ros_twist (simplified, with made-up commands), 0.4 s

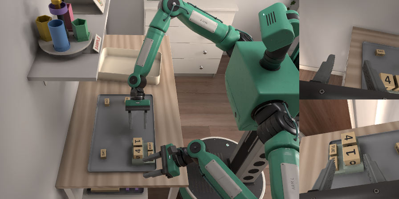R 579 87 129, -1 81 -59, 100 1 0, 54. L 548 318 191, 87 2 -49, 1 -100 -1, 54. Base. Camera 583 751 1060, -5 -66 -75, -100 4 4

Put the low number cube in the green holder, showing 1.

right_twist: {linear: {x: -0.003, y: -0.111, z: 0.028}, angular: {x: 0.00, y: 0.00, z: 0.00}}
right_gripper: {position: 0.054}
left_twist: {linear: {x: 0.000, y: 0.000, z: 0.000}, angular: {x: 0.00, y: 0.00, z: 0.00}}
left_gripper: {position: 0.054}
cmd_vel: {linear: {x: 0.000, y: 0.000}, angular: {z: 0.000}}
